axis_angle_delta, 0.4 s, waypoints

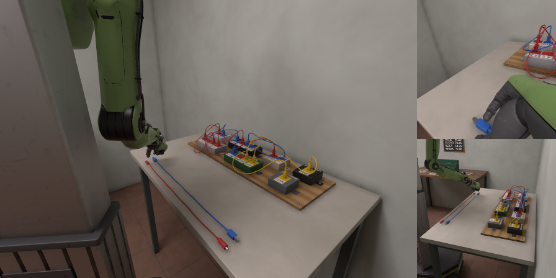R 435 -93 855, 35 50 -79, 79 -61 -3, 13, tips 15 27 124, 15 66 125, 6 44 74, -10 40 66. Base. Camera -453 -325 1258, 93 -5 -36, -6 -100 -2

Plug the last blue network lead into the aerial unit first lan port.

position: -0.2 0.0 -1.3; rotation: 0.42 -0.82 -0.40 5.0; gripper: 1.3; thumb: 0.0 0.0 0.0; index: -0.1 0.1 0.0; middle: 0.0 0.0 0.0; ring: 0.0 0.0 0.0
base: 0.0 0.0 0.0
